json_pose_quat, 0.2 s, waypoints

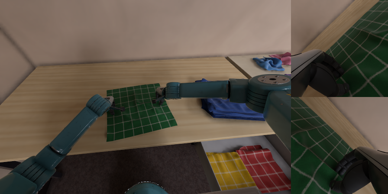R 581 -137 795, 1 0 -100, 100 9 1, 25, tips 15 28 124, 21 67 125, 4 68 125. L 541 143 795, 2 0 -100, -99 -12 -2, 27, tips 15 -28 124, 21 -69 125, 4 -70 125. Base. Head -6 49. Camera 157 -8 1328, 66 -7 -75, -10 -99 0
{"right": {"position": [0.581, -0.137, 0.795], "rotation": [0.003, 0.674, 0.738, 0.004], "gripper": 0.025, "thumb": [0.015, 0.028, 0.124], "index": [0.021, 0.067, 0.125], "middle": [0.004, 0.068, 0.125]}, "left": {"position": [0.541, 0.143, 0.795], "rotation": [0.008, -0.747, 0.665, -0.008], "gripper": 0.027, "thumb": [0.015, -0.028, 0.124], "index": [0.021, -0.069, 0.125], "middle": [0.004, -0.070, 0.125]}, "base": [0.000, 0.000, 0.000], "head": [-0.100, 0.849]}

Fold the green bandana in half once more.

{"right": {"position": [0.581, -0.138, 0.792], "rotation": [0.003, 0.675, 0.738, 0.004], "gripper": 0.008, "thumb": [0.016, 0.041, 0.120], "index": [0.021, 0.059, 0.123], "middle": [0.004, 0.064, 0.124]}, "left": {"position": [0.541, 0.144, 0.791], "rotation": [0.008, -0.747, 0.665, -0.007], "gripper": 0.007, "thumb": [0.017, -0.043, 0.120], "index": [0.021, -0.058, 0.123], "middle": [0.004, -0.064, 0.124]}}
